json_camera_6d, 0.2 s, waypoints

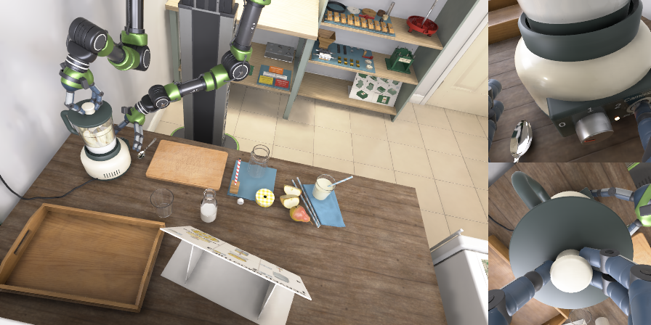R -510 -180 975, -13 62 77, 62 -56 55, 22, tips 0 -21 144, 12 18 145, -12 20 145. L -488 -82 1209, -37 92 -14, -88 -29 38, 126, tips 0 75 146, 12 -74 146, -12 -74 146. Base. Camera 1010, 12 -62 -78
{"right": {"position": [-0.510, -0.180, 0.975], "rotation": [-0.772, -0.552, 0.316, 0.623, -0.558, 0.548], "gripper": 0.022, "thumb": [0.000, -0.021, 0.144], "index": [0.012, 0.018, 0.145], "middle": [-0.012, 0.020, 0.145]}, "left": {"position": [-0.488, -0.082, 1.209], "rotation": [-0.304, -0.262, -0.916, -0.880, -0.291, 0.376], "gripper": 0.126, "thumb": [0.000, 0.075, 0.146], "index": [0.012, -0.074, 0.146], "middle": [-0.012, -0.074, 0.146]}, "base": [0.000, 0.000, 0.000]}

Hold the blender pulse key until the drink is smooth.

{"right": {"position": [-0.510, -0.180, 0.974], "rotation": [-0.772, -0.553, 0.315, 0.623, -0.558, 0.548], "gripper": 0.007, "thumb": [0.000, 0.010, 0.130], "index": [0.012, -0.008, 0.133], "middle": [-0.012, -0.008, 0.132]}, "left": {"position": [-0.488, -0.081, 1.207], "rotation": [-0.299, -0.262, -0.917, -0.885, -0.283, 0.369], "gripper": 0.117, "thumb": [0.000, 0.071, 0.147], "index": [0.012, -0.074, 0.146], "middle": [-0.012, -0.074, 0.146]}, "base": [0.000, 0.000, 0.000]}
